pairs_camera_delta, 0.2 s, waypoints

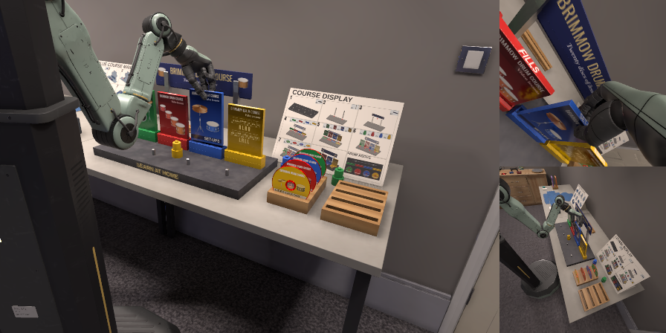R -153 -255 1108, 38 91 17, 47 -35 81, 9, tips 19 41 149, 31 68 151, 9 69 150, -14 52 67. Base. Camera 485, 4 -91 -41

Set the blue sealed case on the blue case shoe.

position x=-3 y=-2 z=+3 rotation rx=-0.2 ry=+1.6 rz=-1.0 grip=-9 thumb thumb_x=+4 thumb_y=+18 thumb_z=-5 index index_x=-2 index_y=-11 index_z=-4 middle middle_x=-1 middle_y=-8 middle_z=-4 ring ring_x=+0 ring_y=+0 ring_z=+0 | base forward=+0 left=+0 turn_left=+0.0
